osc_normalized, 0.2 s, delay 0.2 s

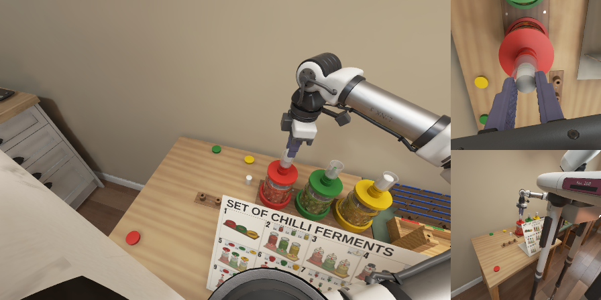R 665 77 269, 1 0 -100, -92 -40 -1, 22. Base. Camera 239 41 670, 59 35 -73, 51 -86 0

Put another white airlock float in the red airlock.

[-0.003, -0.001, -0.024, 0.000, 0.000, 0.000, 0.68, 0.000, 0.000, 0.000]
